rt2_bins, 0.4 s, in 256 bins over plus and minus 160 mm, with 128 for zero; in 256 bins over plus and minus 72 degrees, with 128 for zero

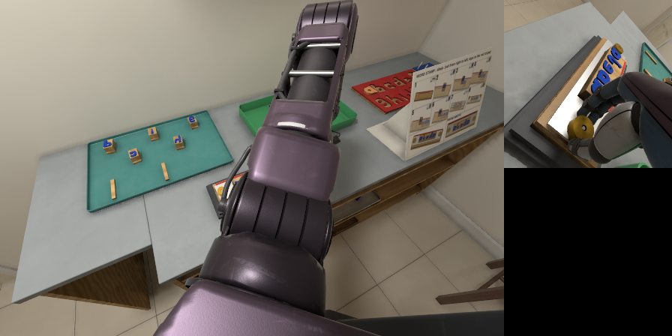R 68 -514 52, 2 1 -100, 74 68 2, 23, tips 12 21 105, 20 57 106, 5 57 106, -8 34 56, -18 33 50. Base. Head -74 53. Camera 69 -74 592, 16 -58 -80, -96 -27 0

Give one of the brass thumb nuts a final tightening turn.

0 128 129 128 128 128 100 240 131 146 116 127 117 123 128 117 122 128 128 126 129 128 126 128 128 128 128 128
